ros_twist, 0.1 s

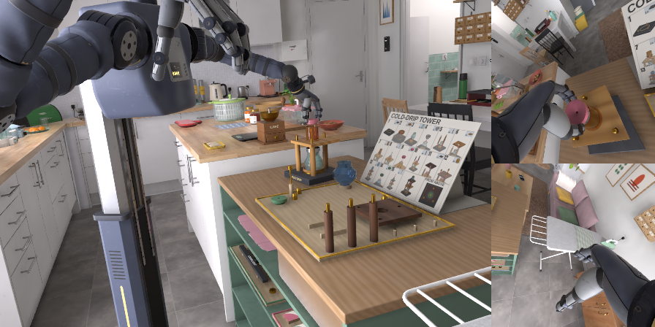R 374 -500 499, 0 0 -100, 100 0 0, 96, tips 15 -12 123, 21 106 124, 4 106 125, -13 107 122, -28 104 102. L 397 672 253, 0 0 -100, -59 -81 0, 49, tips 15 -14 124, 24 -78 125, 6 -78 125, -10 -42 56, -22 -42 51. Base. Camera 564 -992 496, -27 93 -24, 96 25 -9

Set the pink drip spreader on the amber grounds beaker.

right_twist: {linear: {x: 0.000, y: 0.000, z: 0.000}, angular: {x: 0.00, y: 0.00, z: 0.00}}
right_gripper: {position: 0.096}
right_thumb: {thumb_x: 0.000, thumb_y: 0.000, thumb_z: 0.000}
right_index: {index_x: 0.000, index_y: 0.000, index_z: 0.000}
right_middle: {middle_x: 0.000, middle_y: 0.000, middle_z: 0.000}
right_ring: {ring_x: 0.000, ring_y: 0.000, ring_z: 0.000}
right_little: {little_x: 0.000, little_y: 0.000, little_z: 0.000}
left_twist: {linear: {x: -0.004, y: 0.001, z: -0.036}, angular: {x: 0.02, y: -0.06, z: 0.00}}
left_gripper: {position: 0.034}
left_thumb: {thumb_x: 0.000, thumb_y: 0.000, thumb_z: 0.000}
left_index: {index_x: 0.000, index_y: 0.000, index_z: 0.000}
left_middle: {middle_x: 0.000, middle_y: 0.000, middle_z: 0.000}
left_ring: {ring_x: 0.000, ring_y: 0.000, ring_z: 0.000}
left_little: {little_x: 0.000, little_y: 0.000, little_z: 0.000}
cmd_vel: {linear: {x: 0.000, y: 0.000}, angular: {z: 0.00}}
